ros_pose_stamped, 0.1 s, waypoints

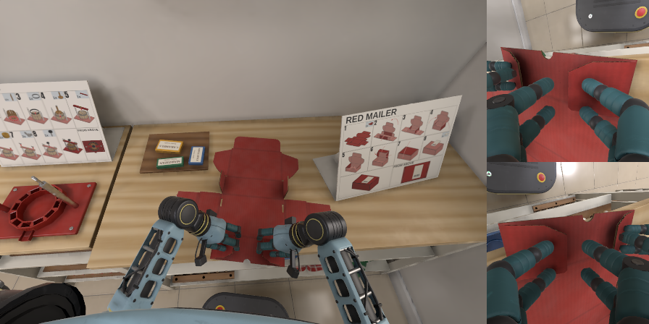R 300 -44 39, 0 49 -87, 0 87 49, 29, tips 18 -23 131, 19 23 131, -19 23 131, -19 -22 131. L 301 66 39, 0 -49 -87, 0 87 -49, 29, tips 18 23 131, 19 -23 131, -19 -23 131, -19 22 131. Base. Head 6 54. Camera 124 8 689, 59 6 -81, 10 -99 0
right_pose: {position: {x: 0.2999, y: -0.0439, z: 0.0388}, orientation: {x: -0.001, y: 0.967, z: 0.253, w: 0.001}}
right_gripper: {position: 0.0293}
right_thumb: {thumb_x: 0.0181, thumb_y: -0.0227, thumb_z: 0.1305}
right_index: {index_x: 0.0186, index_y: 0.0228, index_z: 0.1308}
right_middle: {middle_x: -0.0186, middle_y: 0.0231, middle_z: 0.1311}
right_ring: {ring_x: -0.0186, ring_y: -0.0224, ring_z: 0.1308}
left_pose: {position: {x: 0.3012, y: 0.0655, z: 0.0391}, orientation: {x: -0.003, y: -0.968, z: 0.253, w: 0.001}}
left_gripper: {position: 0.0291}
left_thumb: {thumb_x: 0.0183, thumb_y: 0.0226, thumb_z: 0.1309}
left_index: {index_x: 0.0186, index_y: -0.0227, index_z: 0.1313}
left_middle: {middle_x: -0.0186, middle_y: -0.0230, middle_z: 0.1313}
left_ring: {ring_x: -0.0186, ring_y: 0.0218, ring_z: 0.1310}
base: {forward: 0.0000, left: 0.0000, turn_left: 0.000}
head: {pan: 0.102, tilt: 0.940}

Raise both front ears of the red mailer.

right_pose: {position: {x: 0.3006, y: -0.0792, z: 0.1023}, orientation: {x: -0.001, y: 0.986, z: 0.164, w: 0.000}}
right_thumb: {thumb_x: 0.0180, thumb_y: -0.0228, thumb_z: 0.1312}
right_index: {index_x: 0.0186, index_y: 0.0229, index_z: 0.1307}
right_middle: {middle_x: -0.0186, middle_y: 0.0229, middle_z: 0.1311}
right_ring: {ring_x: -0.0186, ring_y: -0.0227, ring_z: 0.1311}
left_pose: {position: {x: 0.3020, y: 0.1012, z: 0.1027}, orientation: {x: -0.003, y: -0.986, z: 0.166, w: -0.001}}
left_gripper: {position: 0.0301}
left_thumb: {thumb_x: 0.0183, thumb_y: 0.0227, thumb_z: 0.1310}
left_index: {index_x: 0.0186, index_y: -0.0228, index_z: 0.1312}
left_middle: {middle_x: -0.0186, middle_y: -0.0231, middle_z: 0.1312}
left_ring: {ring_x: -0.0186, ring_y: 0.0228, ring_z: 0.1310}
base: {forward: 0.0001, left: 0.0000, turn_left: 0.001}
head: {pan: 0.098, tilt: 0.937}
